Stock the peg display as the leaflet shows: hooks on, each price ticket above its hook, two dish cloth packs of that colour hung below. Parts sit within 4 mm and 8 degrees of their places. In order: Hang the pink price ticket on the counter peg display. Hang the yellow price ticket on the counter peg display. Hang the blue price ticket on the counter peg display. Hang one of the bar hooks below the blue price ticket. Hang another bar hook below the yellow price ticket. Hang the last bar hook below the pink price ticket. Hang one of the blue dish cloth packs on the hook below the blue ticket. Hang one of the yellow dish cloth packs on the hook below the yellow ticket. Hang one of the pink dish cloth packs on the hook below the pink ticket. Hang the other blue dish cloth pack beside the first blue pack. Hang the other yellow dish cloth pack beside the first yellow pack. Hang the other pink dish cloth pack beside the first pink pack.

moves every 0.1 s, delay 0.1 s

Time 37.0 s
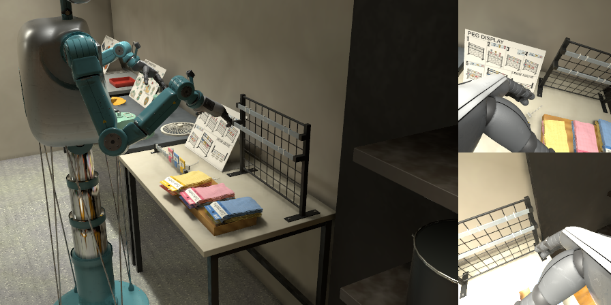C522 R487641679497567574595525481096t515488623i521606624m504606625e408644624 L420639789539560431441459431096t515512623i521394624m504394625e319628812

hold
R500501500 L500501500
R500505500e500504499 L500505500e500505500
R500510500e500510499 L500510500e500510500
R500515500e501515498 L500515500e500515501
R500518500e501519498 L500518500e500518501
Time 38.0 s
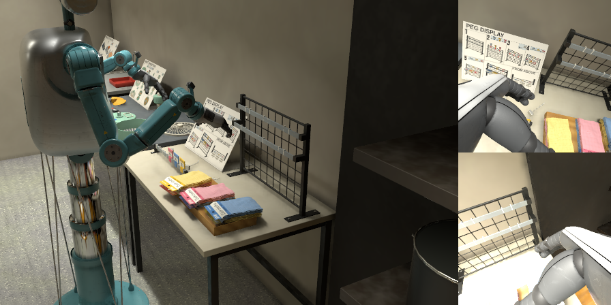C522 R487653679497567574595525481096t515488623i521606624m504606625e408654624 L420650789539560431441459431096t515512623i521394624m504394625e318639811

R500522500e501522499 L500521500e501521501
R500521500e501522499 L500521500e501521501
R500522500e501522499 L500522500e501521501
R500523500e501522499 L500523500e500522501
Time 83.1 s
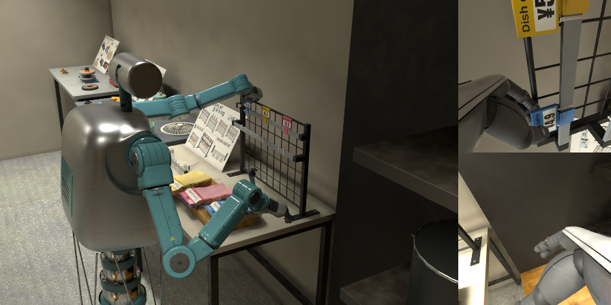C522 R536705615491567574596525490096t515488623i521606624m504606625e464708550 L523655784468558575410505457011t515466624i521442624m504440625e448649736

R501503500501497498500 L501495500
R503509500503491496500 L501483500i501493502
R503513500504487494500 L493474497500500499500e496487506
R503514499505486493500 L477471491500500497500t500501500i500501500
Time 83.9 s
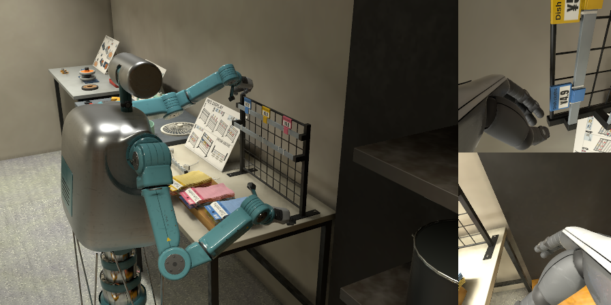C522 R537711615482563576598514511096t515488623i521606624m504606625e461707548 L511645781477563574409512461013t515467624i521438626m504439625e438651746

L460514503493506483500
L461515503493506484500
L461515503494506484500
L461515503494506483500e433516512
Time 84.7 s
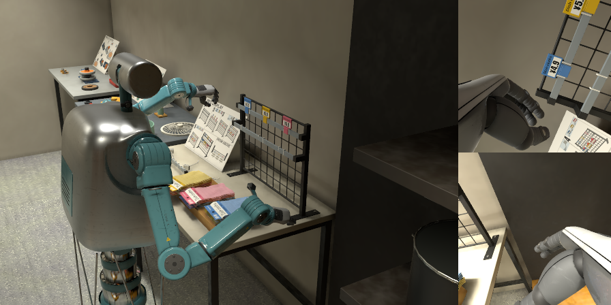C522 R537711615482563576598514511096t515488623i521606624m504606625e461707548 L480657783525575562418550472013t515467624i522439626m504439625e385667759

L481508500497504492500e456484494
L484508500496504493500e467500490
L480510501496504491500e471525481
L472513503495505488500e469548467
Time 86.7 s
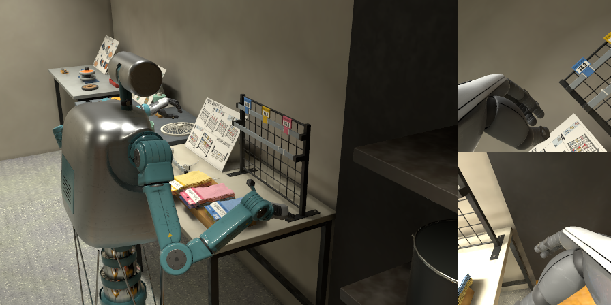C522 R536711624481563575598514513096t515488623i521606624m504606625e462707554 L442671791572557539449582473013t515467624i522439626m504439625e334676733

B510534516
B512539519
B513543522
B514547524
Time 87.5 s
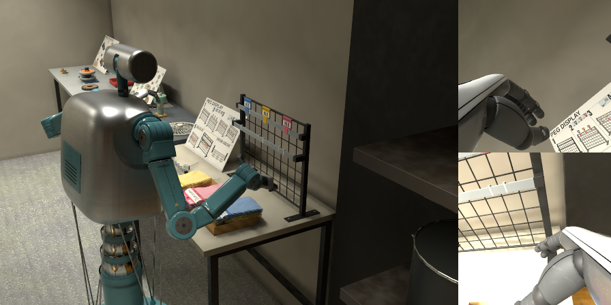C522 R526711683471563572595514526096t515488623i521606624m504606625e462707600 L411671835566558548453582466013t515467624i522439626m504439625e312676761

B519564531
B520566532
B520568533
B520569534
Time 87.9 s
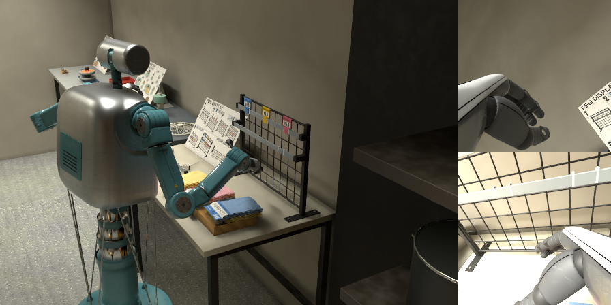C522 R514711724464563569592514535096t515488623i521606624m504606625e458707635 L384671864561558554457582462013t515467624i522439626m504439625e293676781

B520569534
B520569534
B520569534
B520568534
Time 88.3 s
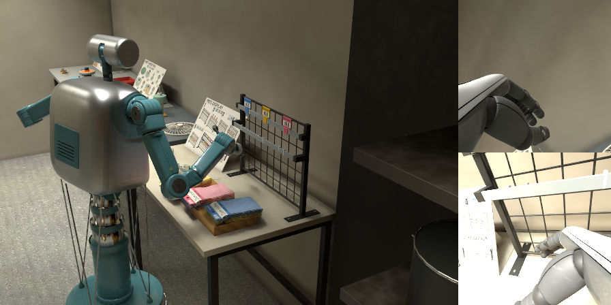C522 R496711766457563564588514545096t515488623i521606624m504606625e450707672 L352671893555558560461582458013t515467624i522439626m504439625e271676800

B520567533
B519565532
B519563531
B518561530
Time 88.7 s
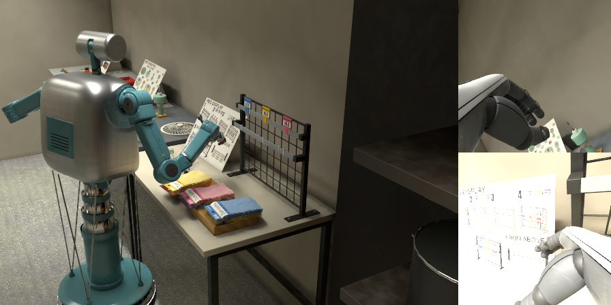C522 R475711805451563560583514554096t515488623i521606624m504606625e439707707 L319671916549558566465582454013t515467624i522439626m504439625e247676816

B517558528
B516555527
B516551525
B515547523
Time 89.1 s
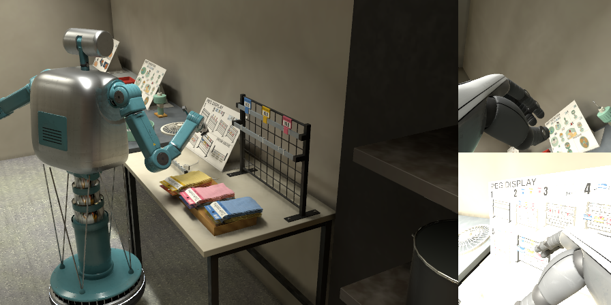C522 R454711837446563555578514561096t515488623i521606624m504606625e426707736 L289671934543558570470582451013t515467624i522439626m504439625e226676828

B513542521
B511538519
B510533516
B509528514
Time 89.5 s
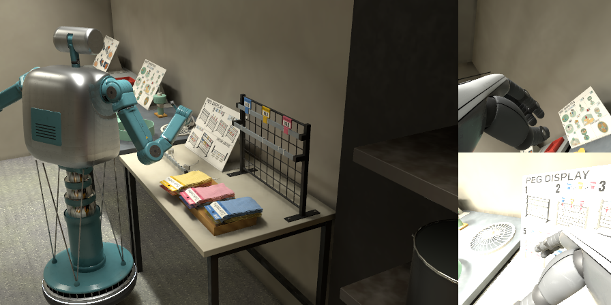C522 R437711858442563552574514566096t515488623i521606624m504606625e415707758 L266671945539557572473582449013t515467624i522439626m504439625e209676835

B507522511
B506517508
B504512506
B502506503
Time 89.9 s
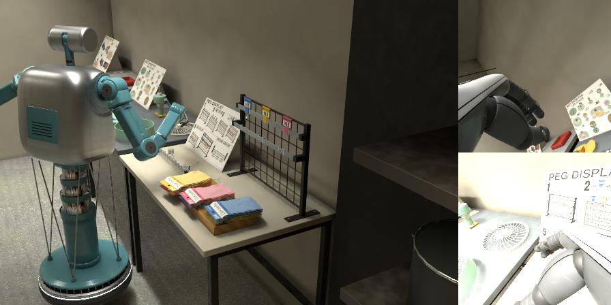C522 R428711869441563550572514568096t515488623i521606624m504606625e408707769 L255671950536557573474582449013t515467624i522439626m504439625e200676839

hold
hold
hold
hold
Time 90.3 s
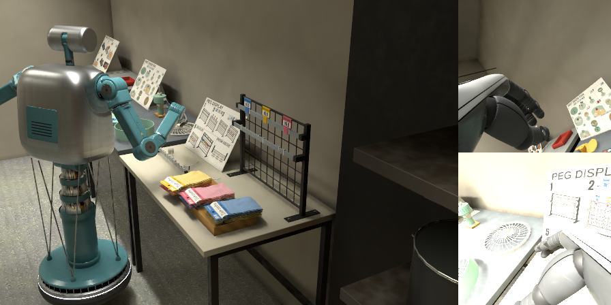C522 R427711870441563550572514568096t515488623i521606624m504606625e407707770 L254671950536557574474582449013t515467624i522439626m504439625e198676840

hold
Ri499500500m500493500
Ri497500500m500467494
Ri495500500m501444473
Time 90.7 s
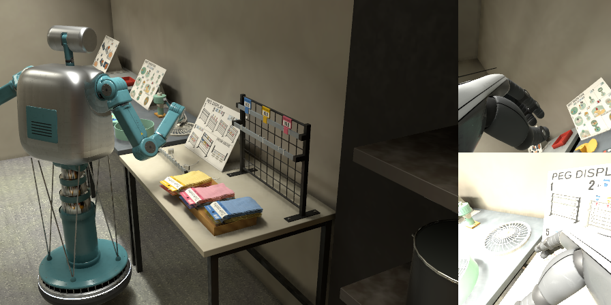C522 R427711870441563550572514568096t515488623i521606624m504602625e407707770 L254671951536557574474582449013t515467624i522439626m504439625e198676840

Ri495500500m502448456
Rm502470459
hold
Rm500497492
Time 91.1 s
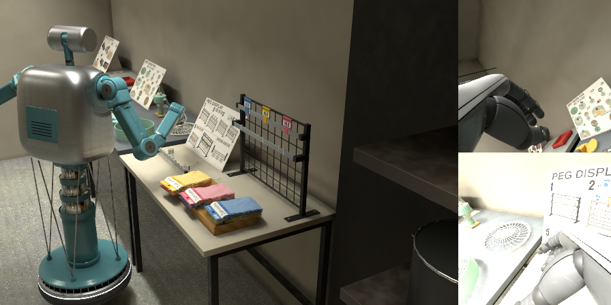C522 R427711870441563550572514568072t515488623i515605624m506545582e407707770 L254671951536557574475582448013t515467624i522439626m504439625e198676840

Rm500499495
hold
Rt500502501i500494502
R500505501503495499500t500507502i500487502
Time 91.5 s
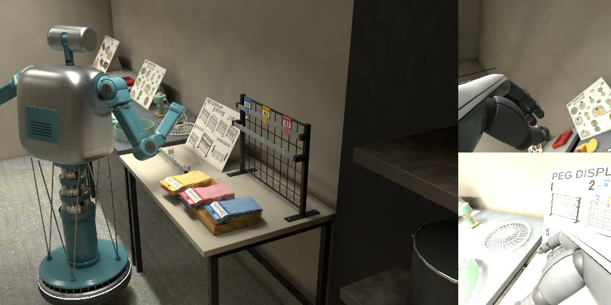C522 R427711870441563550572514568072t515488623i515605624m506543575e407707770 L254671951536557574475582448013t515467624i522439626m504439625e198676840

R501511502507488497500t500512501i500484501
R502515502509485497500t500512501i500488500
R502515502509485497500t500510500i500491499
R502515502509485497500i500489500
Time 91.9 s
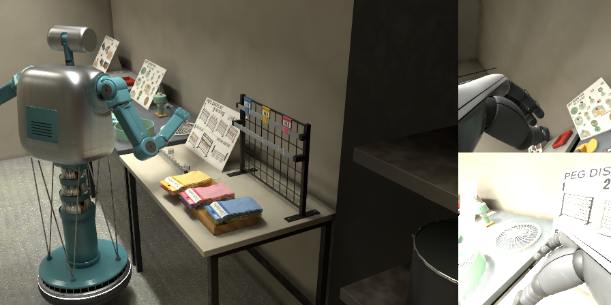C522 R427715871435561546560505580052t515499624i515588625m506543575e408707770 L254671951536557574475582448013t515467624i522439626m504439625e198676840

R502515502509485496500i500488500
R501515502509485496500t500502498i500488500
R501515502509485496500t500507499i500488500
R501515502509484497500t500510500i500495500
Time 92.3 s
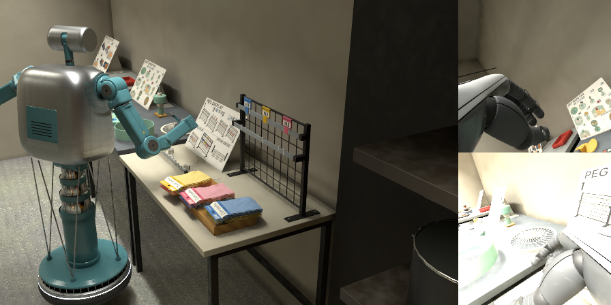C522 R428721871429559538541491591039t515505625i515575625m506543575e410707774 L254671951536558574474582448013t515467624i522439626m504439625e198676840

R501515502509484497500t500511500i500495500
R501515503509485496500t500511500i500497500
R502515503509485496500t500511500
R502516502509484496500t500511500
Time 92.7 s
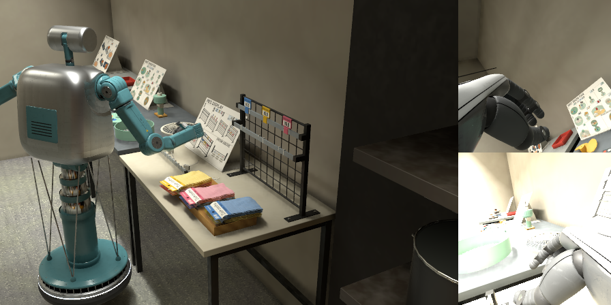C522 R428728872424557529519476595024t515517625i516569625m506543575e413706782 L254671951536558574474582448013t515467624i522439626m504439625e198676840

R501518502509485496500t500503499i500494499m500500499
R501526502507489497500t500501500i500499500
R501533501504493498500t500501500i500499500
R500526500t500508499i500495499m500500499
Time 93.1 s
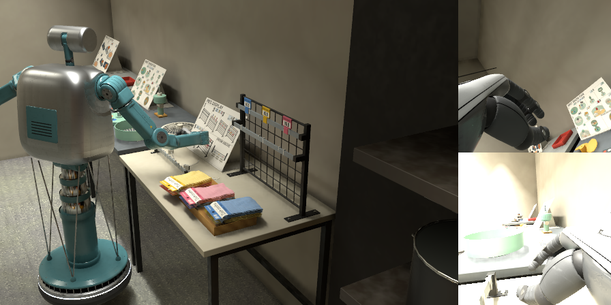C522 R428737872421557522500465593016t515523624i516566625m506543574e417703794 L254671951536558574475582448013t515467624i522439626m504439625e198676840

R500512500t500503500i499501500m500500501
R500502500
hold
hold
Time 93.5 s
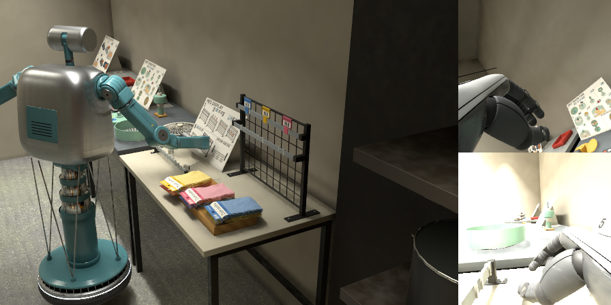C522 R428742872421558521498464593013t515527624i515566625m506543574e418702798 L254671951536557574475582448013t515467624i522439626m504439625e198676840

R497505501498499500500
R494510501497499500500
R492511502498499499500
R492510501
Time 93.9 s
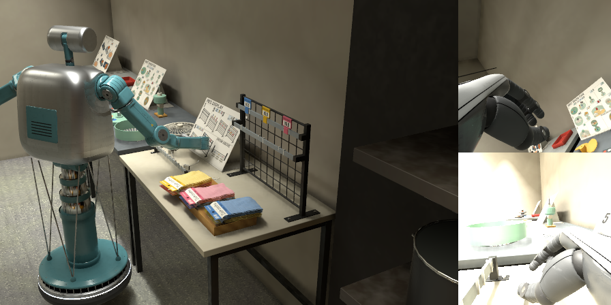C522 R427744873421559518497467594013t515527624i515567625m506543575e418702799 L254671951536558574474582448013t515467624i522439626m504439625e198676840

R493509501499500500500
R494508501
hold
hold
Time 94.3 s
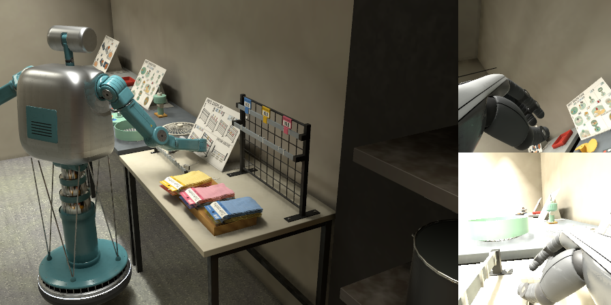C522 R424748873421559518497468595013t515527624i515567625m506543575e416703799 L254671951536557574474582448013t515467624i522439626m504439625e198676840

R500500500
Rt500504500i500495500
R500501500
Rt500505500i500495500
Rt500504500i501495500
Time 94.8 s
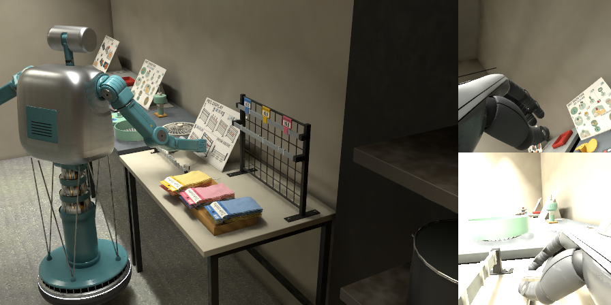C522 R424748873421559518497468595008t515530624i515563625m506543575e416703799 L254671951536557574475582448013t515467624i522439626m504439625e198676840

Rt500504500i501495500
Rt500504500i501495500
Rt500504500i500498500
Rt500503499i500496499m500500499
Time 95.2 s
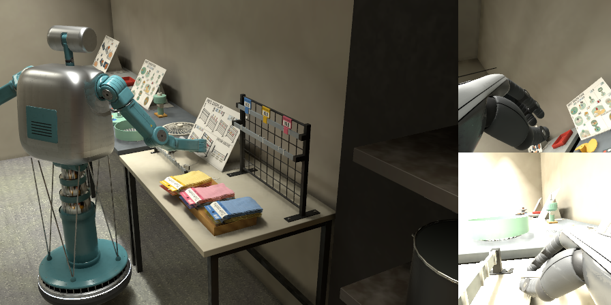C522 R424748873421559518497468595003t516533625i516559626m506543575e416703799 L254671951536557574475582448013t515467624i522439626m504439625e198676840

Rt500507498i501491497m500500497
Rt501512496i502486495
Rt501512496m500500497
Rt500514495i502487495m500500497
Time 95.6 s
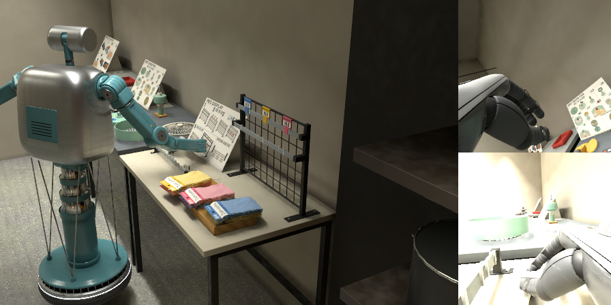C522 R424748873421559518497468595001t516534624i516558625m506543572e416703799 L254671951536557574475582448013t515467624i522439626m504439625e198676840

Rm500500497
Rm500500497
Rt501513496m500500497
R500498501
R500490501m500500497
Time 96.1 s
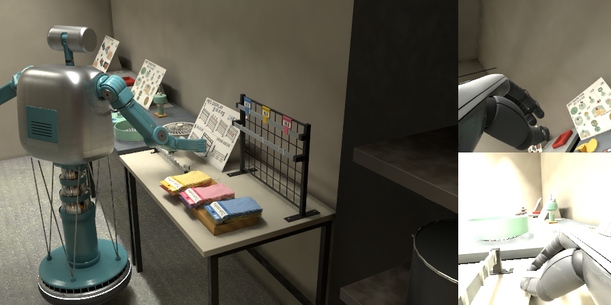C522 R424748873421559518497468595001t516535624i516557625m506544568e416703799 L254671951536557574475582448013t515467624i522439626m504439625e198676840

R499479500
R500467499m500500497
R502460497
R510459488501504500500
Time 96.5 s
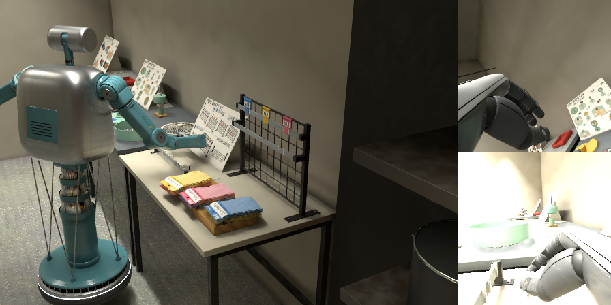C522 R424740873421559518497468595001t515534624i516557625m506544566e415704795 L254671951536557574475582448013t515467624i522439626m504439625e198676840

R518464477501509500500i502488496m500501498
R526471466501512500500
R530476461501513500500
R531478459501514500500
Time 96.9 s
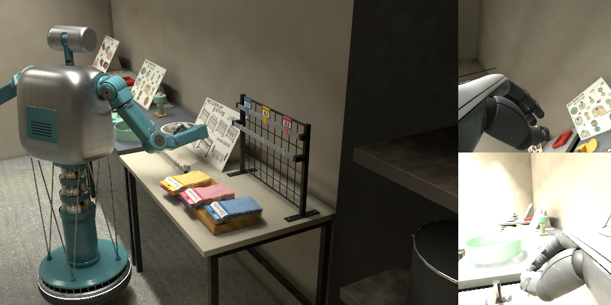C522 R431725865424560527507467594002t515534624i516557625m506545563e416704782 L254671951536557574475582449013t515467624i522439626m504439625e198676840

R531479459501515500500
R531479460502515500500
R532479460502514499500
R531479460501514499500
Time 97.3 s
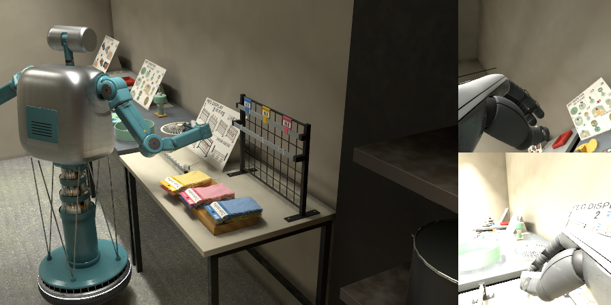C522 R444715848432560543527465590002t515534624i516557625m506545563e414702767 L254671951536557574475582449013t515467624i522439626m504439625e198676840

R531479460501514500500
R531479460501515500500
R531479460501515500500
R531479460501514499500
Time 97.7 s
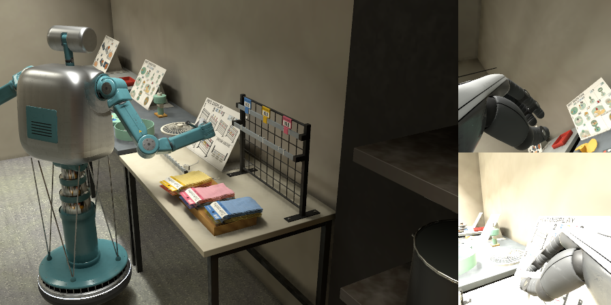C522 R458706832444559558545463581002t515534624i516557625m506545563e412699757 L254671951536557574475582449013t515467624i522439626m504439625e198676840

R531479460501514499500
R531479460501515499500
R531479460501515500500
R530479461501515500500
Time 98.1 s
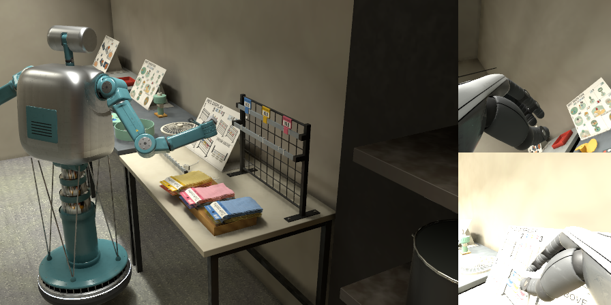C522 R472697815458559569561461569002t515534624i516557625m506545563e412695750 L254671951536557574474582449013t515467624i522439626m504439625e198676840

R530479461501514499500
R531479461500514499500
R531479461500515499500
R531479461501515499500e506485489
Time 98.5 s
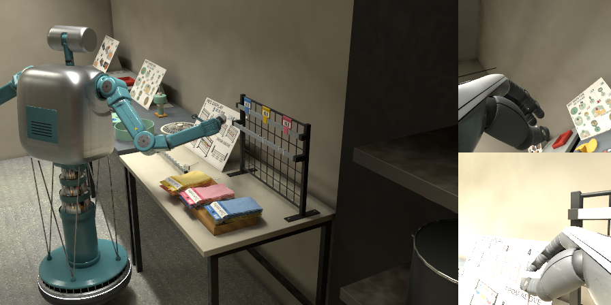C522 R486688799474558577574460555002t515534624i516557625m506545563e414690746 L254671951536557574475582449013t515467624i522439626m504439625e198676840

R530479461501515499500e507484490
R531480463501514499500e509483493
R532482468501514500500
R532489482500510500500
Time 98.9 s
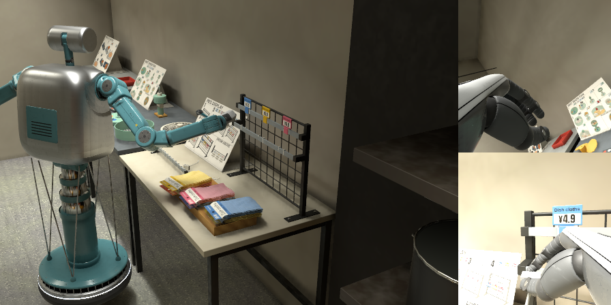C522 R500679782492557582583458537002t515534624i516557625m506545563e417684742 L254671951536557574475582449013t515467624i522439626m504439625e198676840

R530496497500506500500
R528502508
R525504511
R515503508
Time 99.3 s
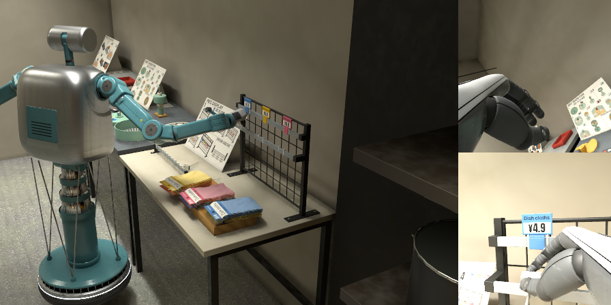C522 R513677779500556583586459528002t515534624i516557625m506545563e425677745 L254671951536557574475582448013t515467624i522439626m504439625e198676840

R505501503
hold
hold
hold
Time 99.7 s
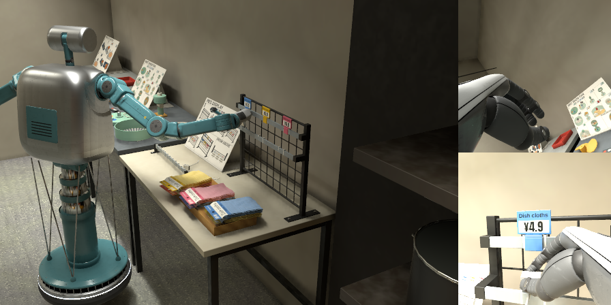C522 R517678781500557582586458528002t515534624i516557625m506545563e428675747 L254671951536557574475582448013t515467624i522439626m504439625e198676840

R500501500499502502500
R500502500498503505500
R500503500498503505500
R501503500499501504500
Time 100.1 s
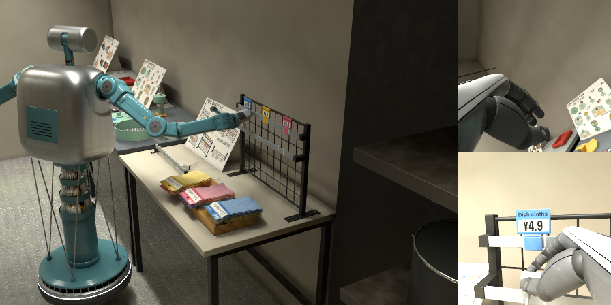C522 R517678781500558582588462527002t515534624i516557625m506545563e428675746 L254671951536557574475582448013t515467624i522439626m504439625e198676840

R501505500498500503500
R501505501498500504500
R502504501498500503500
R503503502498500503500
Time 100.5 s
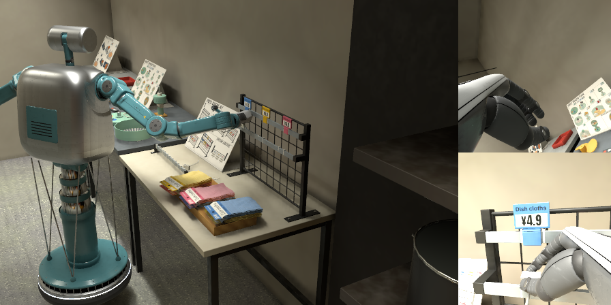C522 R517680781498560580591467527002t515534624i516557625m506545563e428674746 L254671951536557574475582448013t515467624i522439626m504439625e198676840

R503505502497500505500
R503509501496500507500
R503511501496500507500
R502510501497500506500
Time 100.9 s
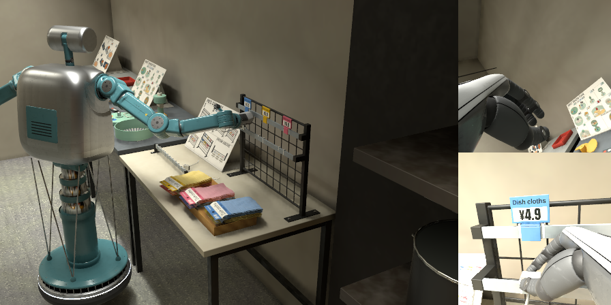C522 R518682782493563578593475528002t515534624i516557625m506545563e430671746 L254671951536557574475582448013t515467624i522439626m504439625e198676840

R501506501
hold
hold
hold
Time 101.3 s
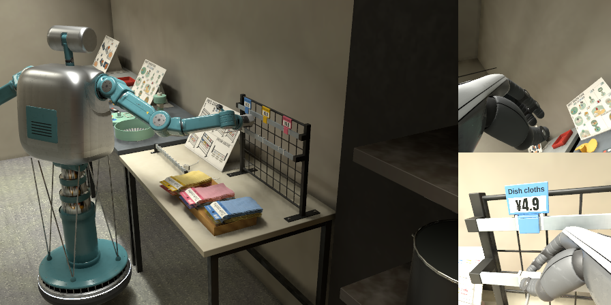C522 R518685782490564576594481529002t515534624i516557625m506545563e431670747 L254671951536557574475582448013t515467624i522439626m504439625e198676840

Rt501507498i501494498
R501501500t500501500i500499500
R501501500500500501500t500499500i500501500
R500501500t500499500i500502500
Rt500498500i500502500
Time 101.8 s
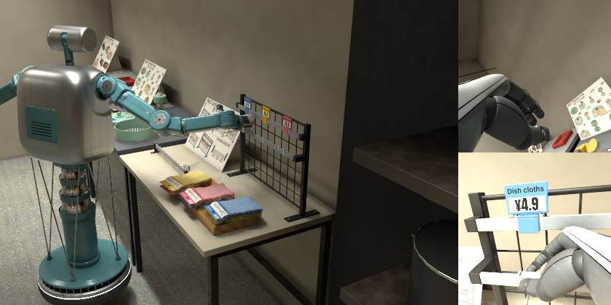C522 R518685782489564576594482529004t516532625i516558626m506545563e432669747 L254671951536557574475582448013t515467624i522439626m504439625e198676840

Rt500498500i500503500
Rt499496500i499503500
hold
hold
Rt499498499
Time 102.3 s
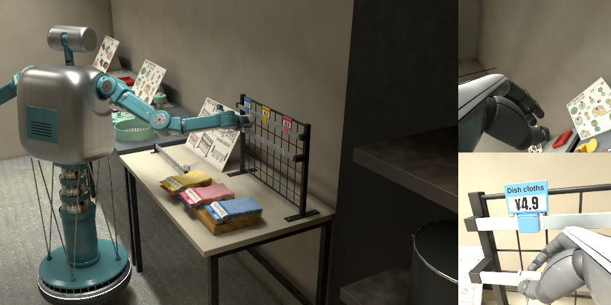C522 R518686782489564576594482529010t516529625i515562625m506545563e432669747 L254671951536557574475582448013t515467624i522439626m504439625e198676840

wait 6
Rt499500501
hold
Rt499501501
hold
hold
hold
R499495499503500493500
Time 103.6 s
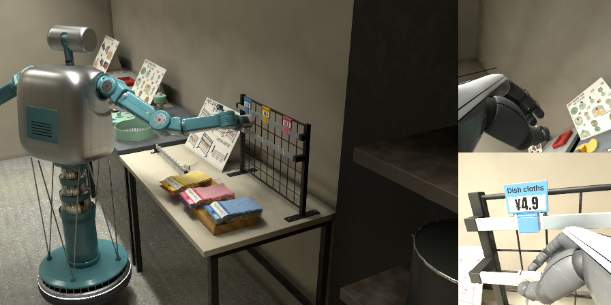C522 R518685782489564576594482529010t516528625i515562625m506545563e432669747 L254671951536557574475582448013t515467624i522439626m504439625e198676840

R496489497507500486500
R491486495508500484500t500501500i500501500m500500502
R485486493508500486500m500499505
R475488487506500490500i500502500m500499504
